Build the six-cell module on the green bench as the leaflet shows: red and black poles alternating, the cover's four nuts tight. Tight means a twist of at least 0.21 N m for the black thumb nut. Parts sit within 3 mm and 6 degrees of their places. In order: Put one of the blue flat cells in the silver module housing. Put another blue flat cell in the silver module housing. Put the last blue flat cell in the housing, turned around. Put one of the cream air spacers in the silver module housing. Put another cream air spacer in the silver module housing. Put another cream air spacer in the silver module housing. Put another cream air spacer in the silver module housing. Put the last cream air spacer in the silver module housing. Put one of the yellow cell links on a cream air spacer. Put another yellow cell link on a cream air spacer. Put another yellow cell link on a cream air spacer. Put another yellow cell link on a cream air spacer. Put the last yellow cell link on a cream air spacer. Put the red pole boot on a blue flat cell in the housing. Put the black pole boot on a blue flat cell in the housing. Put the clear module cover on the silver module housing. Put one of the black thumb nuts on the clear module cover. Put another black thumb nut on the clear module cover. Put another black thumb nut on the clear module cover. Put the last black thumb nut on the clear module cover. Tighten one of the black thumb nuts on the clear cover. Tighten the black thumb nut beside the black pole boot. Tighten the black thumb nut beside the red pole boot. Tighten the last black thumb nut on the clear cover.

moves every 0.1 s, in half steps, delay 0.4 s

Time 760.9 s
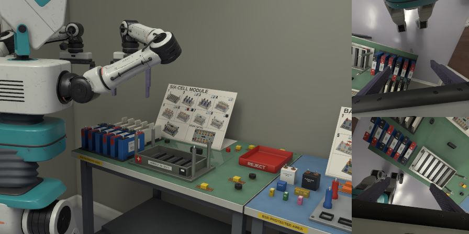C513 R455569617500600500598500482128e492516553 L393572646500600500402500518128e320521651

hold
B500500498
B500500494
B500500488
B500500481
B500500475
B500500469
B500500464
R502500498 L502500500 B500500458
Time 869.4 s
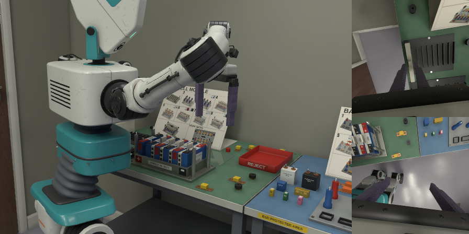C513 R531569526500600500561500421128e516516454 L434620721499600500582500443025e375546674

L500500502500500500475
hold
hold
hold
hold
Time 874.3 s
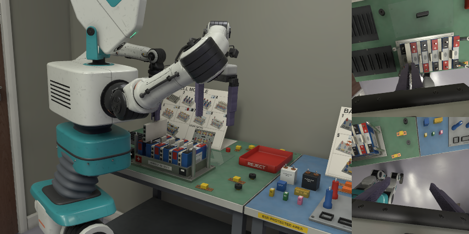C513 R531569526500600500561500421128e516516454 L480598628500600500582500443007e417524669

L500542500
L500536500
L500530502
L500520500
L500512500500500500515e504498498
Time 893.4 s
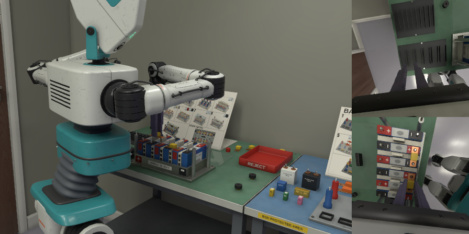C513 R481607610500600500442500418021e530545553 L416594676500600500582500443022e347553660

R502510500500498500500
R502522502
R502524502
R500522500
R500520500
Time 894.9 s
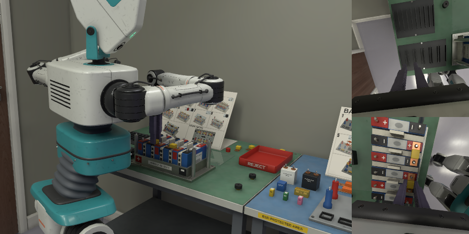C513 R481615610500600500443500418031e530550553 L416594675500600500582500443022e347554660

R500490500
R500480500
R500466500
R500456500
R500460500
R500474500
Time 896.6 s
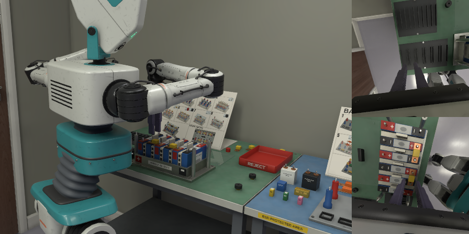C513 R479605615500600500449500414032e531544561 L409594676500600500586500448022e341554656

L498500500 B515501573
B515501575
B515501574
B515501571
B514501567
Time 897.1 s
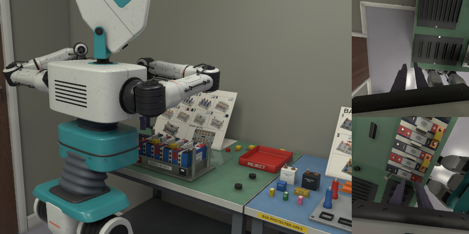C513 R464605632500600500472500404032e528544593 L381594673500600500596500471022e321554638

B512501561
B510501553
B509500542
L502500500 B507500531
R502500500 B504500520
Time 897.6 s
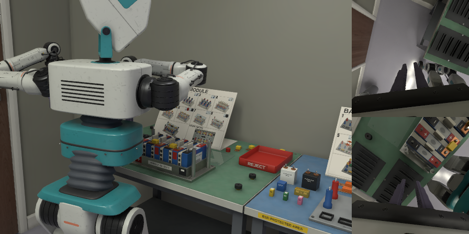C513 R447605645500600500496500400032e517544625 L356594665500600500600500495022e305554613

R502500500 L502500500
L502500500
R502500500
hold
L498500500
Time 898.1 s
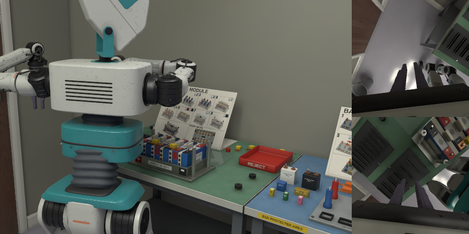C513 R437605649500600500509500400032e510544636 L344594658500600500600500508022e301554602

hold
hold
R516500501500498500500
R536500502500496498500
R564500505500494496500
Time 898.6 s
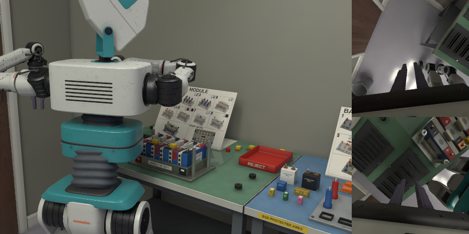C513 R437605649500600500508500400032e511544636 L345594658500600500600500508022e301554603

R588500508500492494508
R603502509502492494500
R607502509502490492500
R607500509500490492500
R605500509500490492500
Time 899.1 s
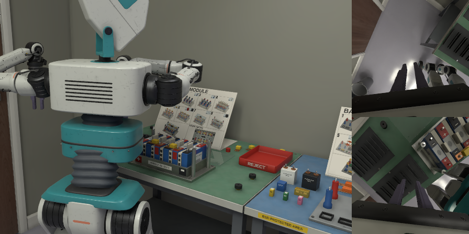C513 R450605650502600500513500401032e522544633 L345594658500600500600500508022e301554603

R605504509502490492500
R607506509502492492500
R607510509502492492500
R605514511502490492500
R603516511502490492500
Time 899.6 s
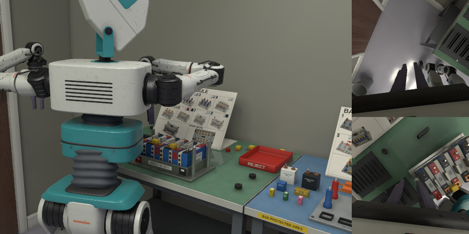C513 R480606653508600502522500402040e543545621 L345594658500600500600500508022e301554603

R605518509502492492500
R605518509502492494500
R605516511502490494500e537502442
R605516511502490492500
R603516511504492492500
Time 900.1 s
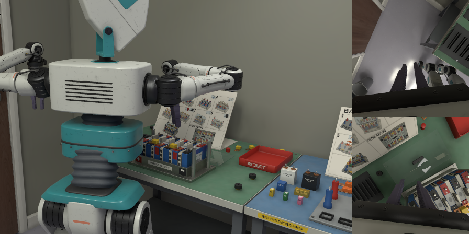C513 R509610656514599505531500405040e558548606 L345594658500600500600500508022e301554603

R603518509504492492500
R605516509504490492500
R605516511504490494500
R605518511504490494500
R603518509504490494500
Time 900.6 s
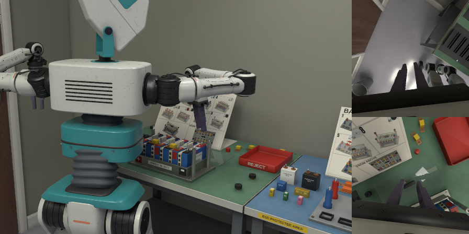C513 R538614658520598508539500408040e567550590 L345594658500600500600500508022e301554603

R603516509504492492500
R605516511504492492500
R605516511504490494500
R603514511504490494500e505498484
R603516511504490494500
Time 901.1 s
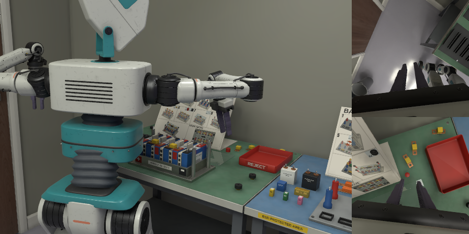C513 R567619661524596513547500412040e570552580 L345594658500600500600500508022e301554603

R603516511506490494500
R603516511506492494500
R603516511506492492500
R601516513504490492500
R599516513504490494500
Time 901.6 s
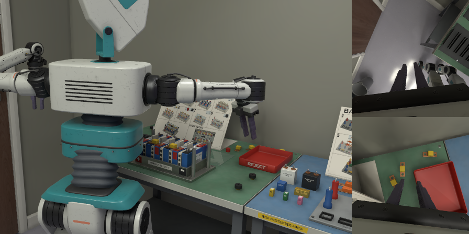C513 R596624664527594518556500417040e571553577 L345594658500600500600500508022e301554603

R593514514506492494500
R570510509506494496500
R542504508504496496500
R518502507
R504502504
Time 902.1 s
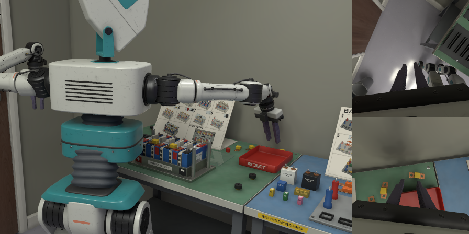C513 R624628666530592524562500422040e569557584 L345594658500600500600500508022e301554603

hold
R500500500500500500500
hold
hold
R504524502
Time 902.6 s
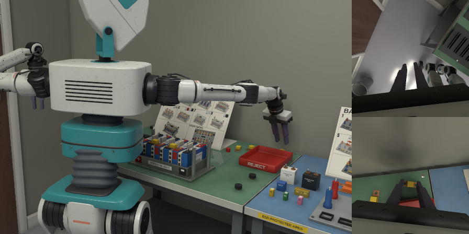C513 R630629667532591526564500423040e567558588 L345594658500600500600500508022e301554603

R506546502500498500500
R504546500
R502532500
R500518502
R500510500
hold
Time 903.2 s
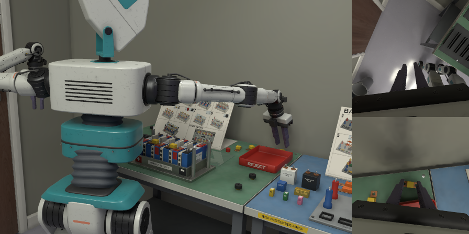C513 R631636668531591526565500424040e566561590 L345594658500600500600500508022e301554603

R500502500
hold
R500500500500500500460
hold
hold
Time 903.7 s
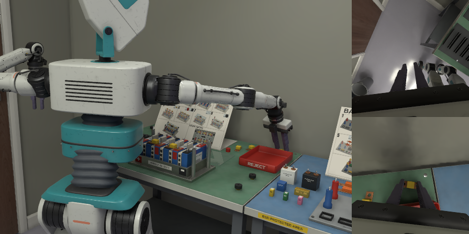C513 R631639668531591526565500424040e565563591 L345594658500600500600500508022e301554603

R500500500
hold
hold
hold
hold
R500484500
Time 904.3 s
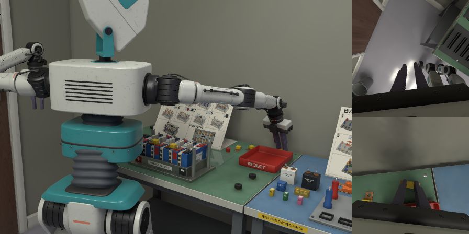C513 R631640668531591526565500424023e565563591 L345594658500600500600500508022e301554603

R496466496500504500500
R475448485500522500500
R453438474500540502500
R434448459500554502500
R422464452500566502500
R413470448498574502500
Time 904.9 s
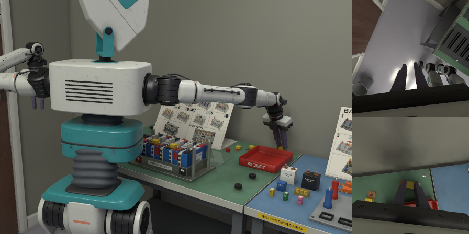C513 R628633666533591524559500419023e568559587 L345594658500600500600500508022e301554603

R407470446498576502500e502482502
R405472444498576500500
R405472442498578502500
R403472443498578502500
R401470447498578502500
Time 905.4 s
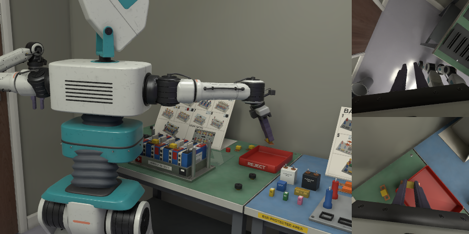C513 R607621654541591501501501400023e570553578 L345594658500600500600500508022e301553603

R399470447498578502500
R397470447498578502500e495488512
R397472449498576502500e496472506
R396470451498576502500e498460498
R396470451498578504500e500460490
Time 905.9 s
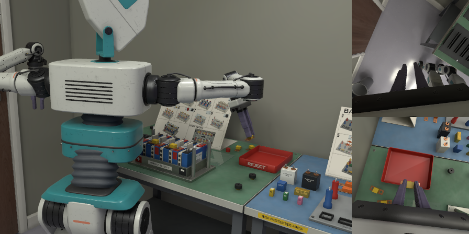C513 R578612637529591472428501430023e570551581 L345594658500600500600500508022e301553603

R396470451498578504500e503474480
R394470453498578504500e507490470
R394470453498578502500
R398482457498576502500
R404500461498572504500
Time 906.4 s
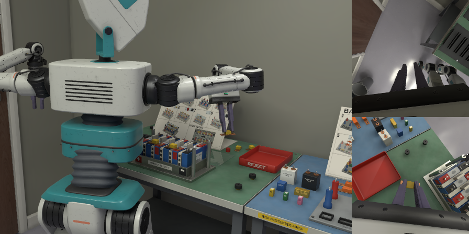C513 R550604623503592460400501495023e570543579 L345594658500600500600500508022e301553603

R427512471498556504500
R453520482500534502500
R476516493500518502500
hold
hold
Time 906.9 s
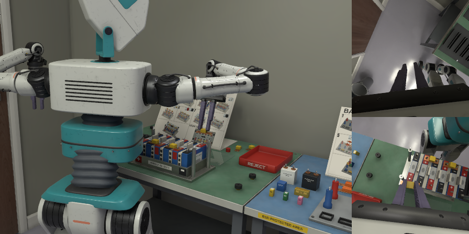C513 R528603613480592465414501551023e572545569 L345594658500600500600500508022e301554603

R498510502
R496522502
R498526500
R500522500
R500520500
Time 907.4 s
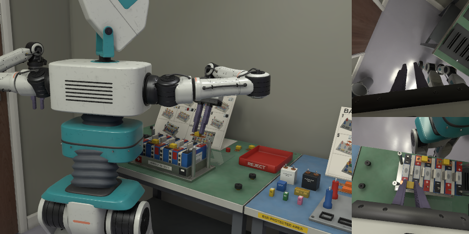C513 R524606613477591467418500558023e572546567 L345594658500600500600500508022e301554603

R500518500
R500512502
R500506502500500500510
R500502502500500500507
hold
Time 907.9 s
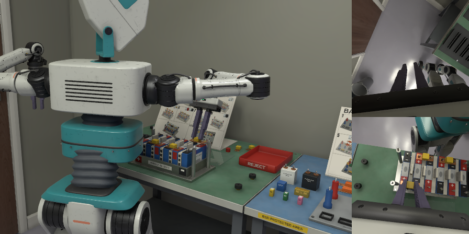C513 R524612613477591467418500557023e572547567 L345594658500600500600500508022e301554603

hold
hold
hold
hold
R500486498
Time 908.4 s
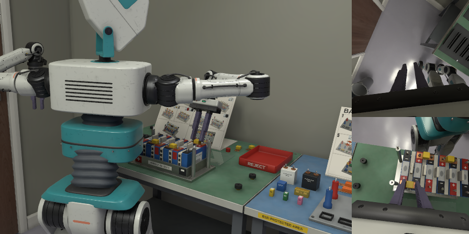C513 R524613613477591467418500557030e572547568 L345594658500600500600500508022e301554603

R504468500500496500500
R517448513502482500500
R533438526502464500500e492472538
R556462543504440498500e489470553
R573498559506420498510
R579522566506414498500
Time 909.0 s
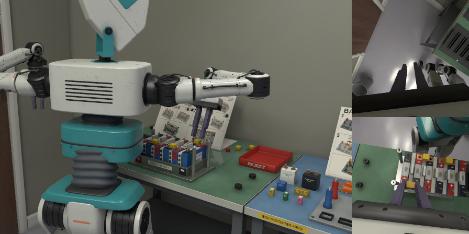C513 R526606614479592466415500552030e572546569 L345594658500600500600500508022e301554603

R581532566506414500500
R581536566506412500500
R579538570508412500500e493504522
R578538572508412502500e495504516
R578536572508412504500e498504506
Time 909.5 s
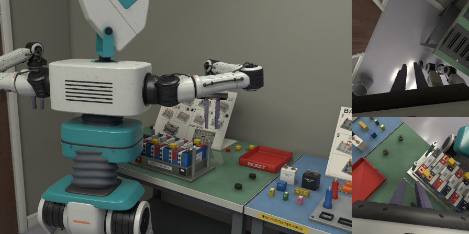C513 R545605629504593464401499484033e569542583 L345594658500600500600500508022e301554603

R578538572506412504500
R576536574506412504500
R572536573504412504500
R572536573504412506500
R572538573504412506500
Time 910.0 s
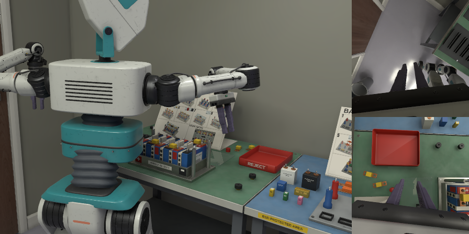C513 R568615651525596485453499412040e567543588 L345594658500600500600500508022e301554603

R570538573502414504500
R565536569500416504500
R561532563500420504500
R548524548502440502500
R530516531502462500500
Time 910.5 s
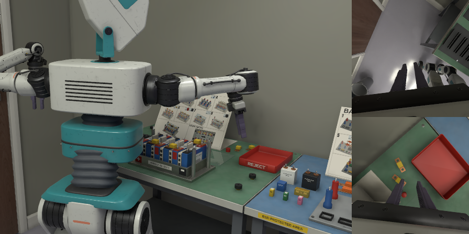C513 R585624669523597505525499403040e566548591 L345594658500600500600500508022e301554603

R515510513502482500500
hold
R502502500
hold
hold
